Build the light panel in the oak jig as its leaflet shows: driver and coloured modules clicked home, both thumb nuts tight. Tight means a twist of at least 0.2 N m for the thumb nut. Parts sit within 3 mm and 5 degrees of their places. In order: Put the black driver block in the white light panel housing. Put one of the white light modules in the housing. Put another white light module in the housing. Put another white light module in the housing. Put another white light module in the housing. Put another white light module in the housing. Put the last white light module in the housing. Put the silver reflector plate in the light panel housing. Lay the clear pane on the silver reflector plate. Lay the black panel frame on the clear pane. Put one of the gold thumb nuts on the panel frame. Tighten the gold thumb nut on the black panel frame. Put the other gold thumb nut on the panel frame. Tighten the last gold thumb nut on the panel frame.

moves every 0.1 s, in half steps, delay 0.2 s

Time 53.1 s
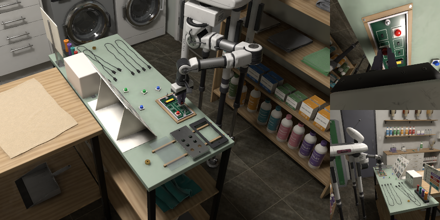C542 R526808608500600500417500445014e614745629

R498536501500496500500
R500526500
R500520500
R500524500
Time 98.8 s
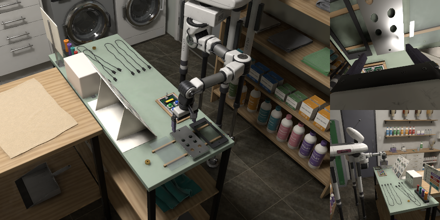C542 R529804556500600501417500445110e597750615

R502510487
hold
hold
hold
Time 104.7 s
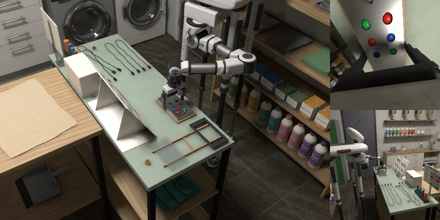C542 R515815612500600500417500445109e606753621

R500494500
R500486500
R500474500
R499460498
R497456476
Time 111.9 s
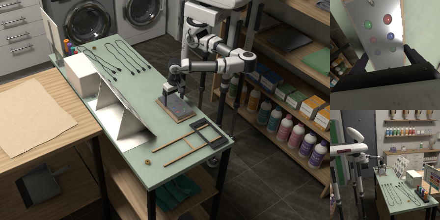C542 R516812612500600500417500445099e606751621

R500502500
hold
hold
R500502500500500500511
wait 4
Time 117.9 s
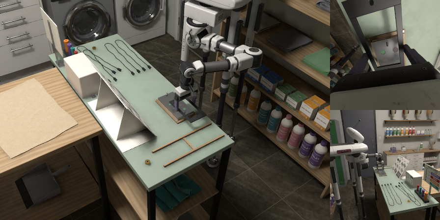C542 R529804597500600499417500445099e614750629

R452502558
R470502534
R487500514
R497500503
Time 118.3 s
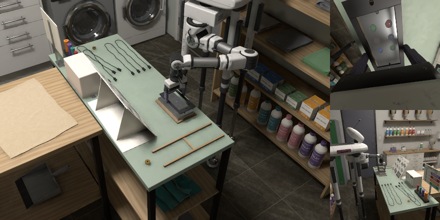C542 R517804611500600499417500445099e607748623

hold
hold
R500504500
R500508500502500499500
R498514501
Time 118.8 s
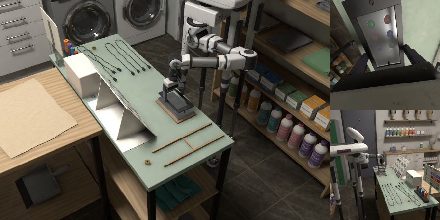C542 R516804612500600500417499445099e606748622

R498520501
R500524500
R500524500
R502520499
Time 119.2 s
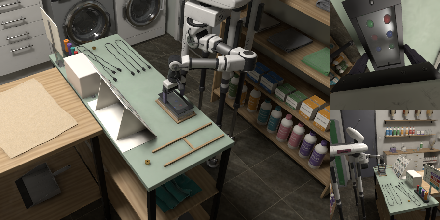C542 R516807612500600501417500445099e606749621

R500514500
R500508500
hold
hold
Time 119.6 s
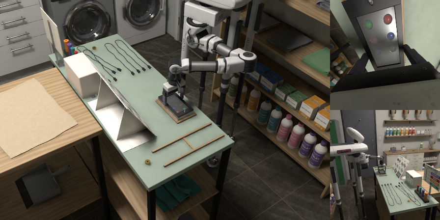C542 R516811612500600501417500445099e606751621

R500502500500500500511
hold
hold
hold
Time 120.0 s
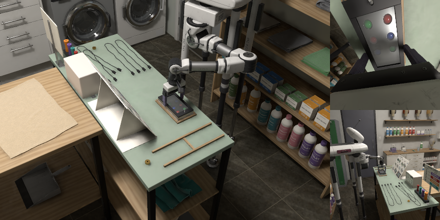C542 R516811612499600500417499445099e606751621

hold
hold
R500496500
R500488500
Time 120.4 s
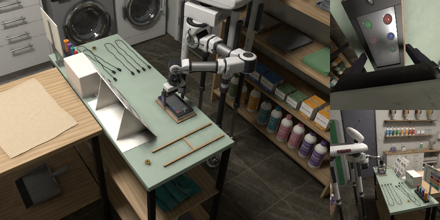C542 R516811612499600500417500445110e606752621

R498476501
R497464503
R480464516
R452474541499500498500
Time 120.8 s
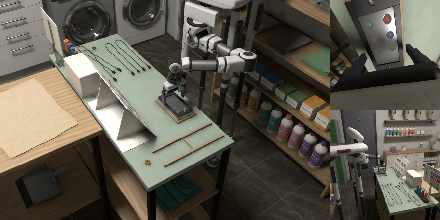C542 R515808612499600500417500445110e606750621

R422486562
R407492575500498500500
R402494577
R400494579500496500500
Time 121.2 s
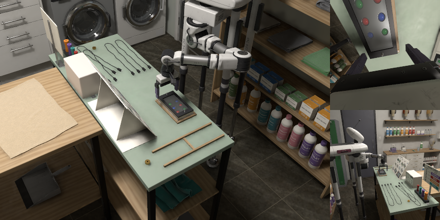C542 R504803621500600500417500445110e597746615

R398496580e362486455
R400496579502498499500
R400494579502498499500
R400494579
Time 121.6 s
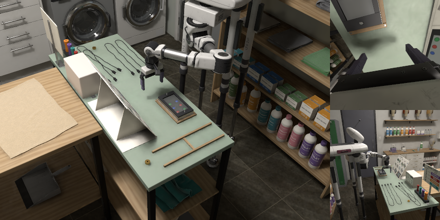C542 R484802637500600500418500443110e571741605

R401496581501498502500
R400494579501496502500
R403494576
R409494572500498500500
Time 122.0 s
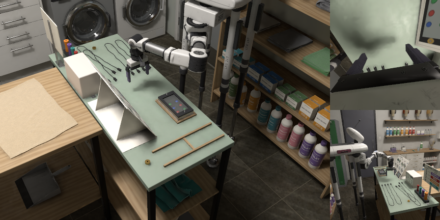C542 R463801654500600500419500441110e542738603

R424496560
R444496543501498502500
R466498525
R484500511
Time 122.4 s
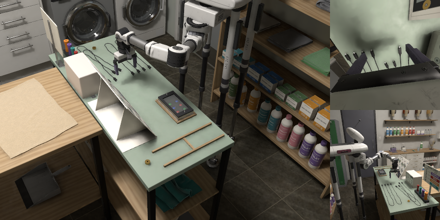C542 R446800667501600500420501440110e517736609

hold
hold
hold
B499498495
B497493481
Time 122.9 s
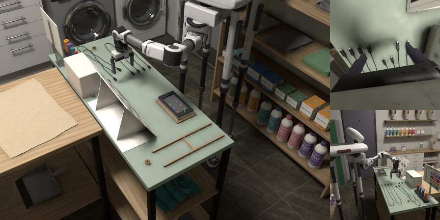C542 R443800670500600500420500439110e512736611

B495487464
B493482450
R499500502 B492481447
B493484455
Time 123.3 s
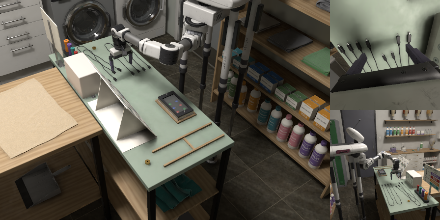C542 R439800678500600501418500443110e505736617

B496490473
hold
R501500496500500500500
hold
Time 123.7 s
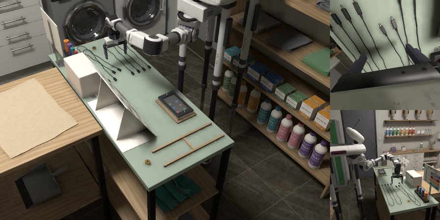C542 R429800704500600500411500454110e487736634

hold
hold
hold
hold
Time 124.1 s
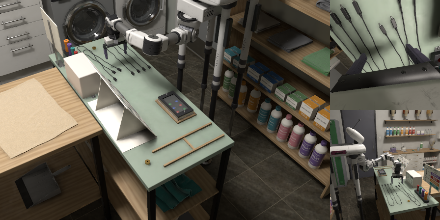C542 R429800703500600500411500454110e487736634

R487502514500492500460
R472502531500484500460
R451504554500474500460
R439506570500464500500
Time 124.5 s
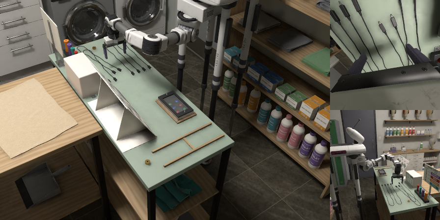C542 R428800705500600500413500451110e486736634

R430508581500460500500
R427508584498460501460
R425508584498458501460
R427508584498458501470
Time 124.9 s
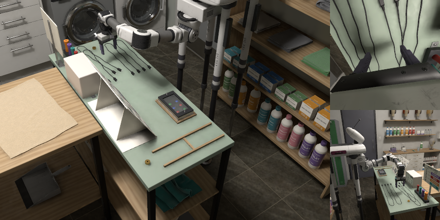C542 R415801719500600500427501431074e473736646

R427508584501460502500
R427508584501462502500
R428512581501470502500
R434520573500480500500
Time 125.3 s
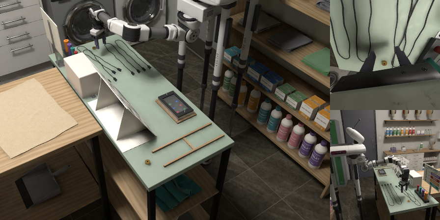C542 R400803736500600500449500414049e459737665

R452532551
R474538526
R490526509
hold
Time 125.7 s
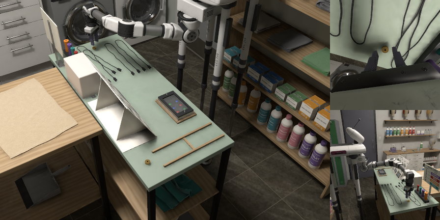C542 R389807749501600500460500408040e451742683

R500502500
hold
hold
hold
R496510501500498500500
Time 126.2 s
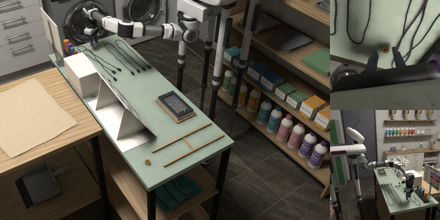C542 R388810750500600500460500408040e450743684

R491522505500496500500
R491532505
R492530502
R498526501
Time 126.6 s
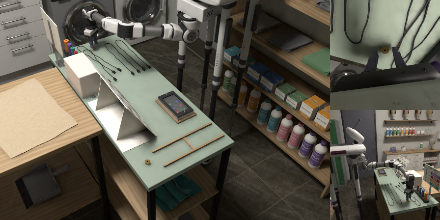C542 R387812751500600500462500408040e450745685

R500520500
R500512500
hold
hold
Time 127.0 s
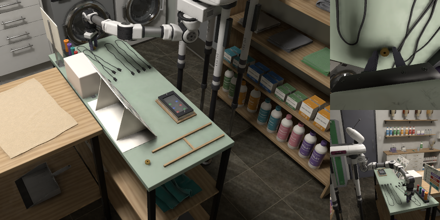C542 R387817751500600500462500408040e449748686

hold
R500500500500500500460
hold
hold
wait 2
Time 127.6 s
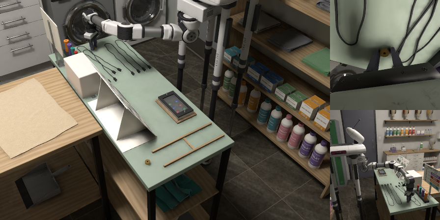C542 R387818751500600500462500408024e449748686

hold
R500490500
R500470500
R508444491500498500500
R524424474500494500500
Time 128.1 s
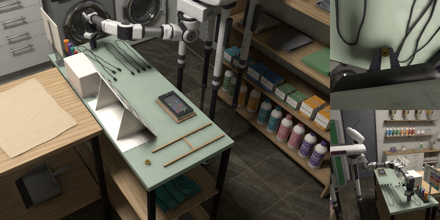C542 R387816751500600500462500408022e449748686

R548430451500486500500
R572458425500476500500
R588482408499462498500
R594494402499450498500
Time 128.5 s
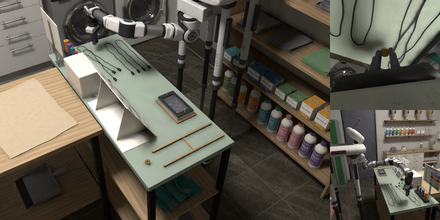C542 R393803744499600500468500405022e452740679

R595496404499438498500
R595496404499432498500
R594496402499428498500e588492401
R594496402499426498500e595504404
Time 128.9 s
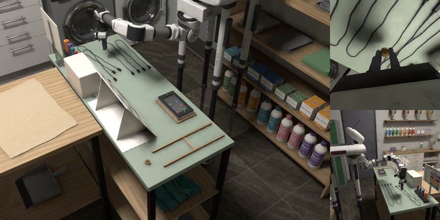C542 R412802725499600500504500400022e466732656

R594496402499424498500e604496413
R594496402499426498500e612496421
R595496404499426498500e619514424
R595496404499426498500
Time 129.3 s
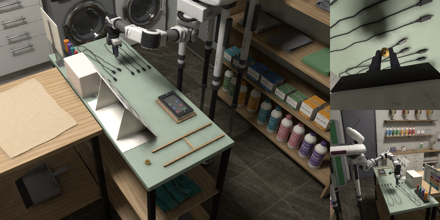C542 R430801705499600500553500415022e485730637

R592496402499426498500
R592496402499426498500
R595498404499424498500
R593496404501426498500e657510481
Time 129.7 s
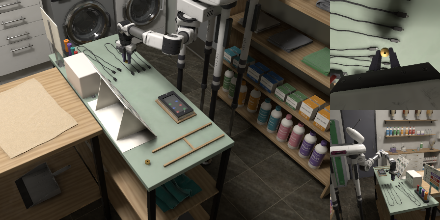C542 R449800685499600500587501451022e511729624

R593496404500426500500e657534489
R592496402500426500500e658530506
R592496402499426498500e653510526
R593496404499426498500e646498543
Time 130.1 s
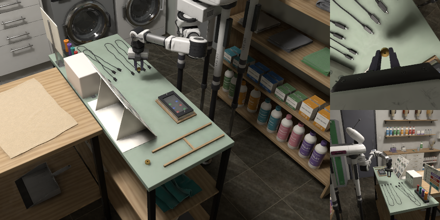C542 R468799666499600500600501502022e543731620

R593496404499428498500e636500552
R592496402500432500500
R587496406500442500500
R582496411499452498500
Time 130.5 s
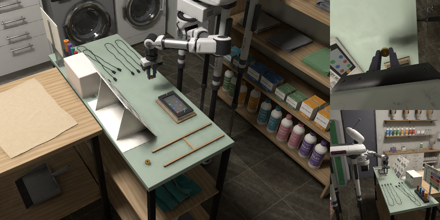C542 R487798646500600500586500550022e573732628

R570496425499464498500
R554498443500478500500
R534498465500490500500
hold
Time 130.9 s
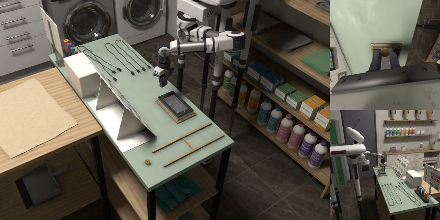C542 R503798629500600500566500575022e592732639

hold
hold
R500500500
R500502500
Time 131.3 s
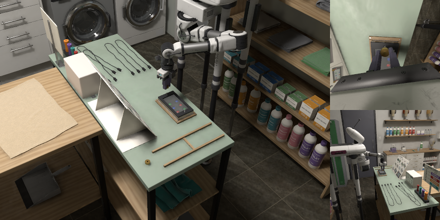C542 R506798626500600500564500576022e595733642

R503514497
R505526494
R505534494
R503532495
R501526498
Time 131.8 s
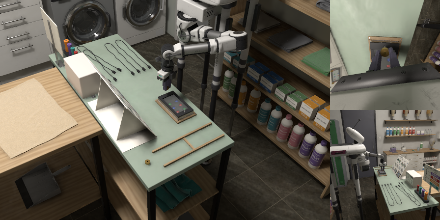C542 R507800625500600500565500576022e596734642

R500518500
R500516500e499512496
R500514500e499514496
hold
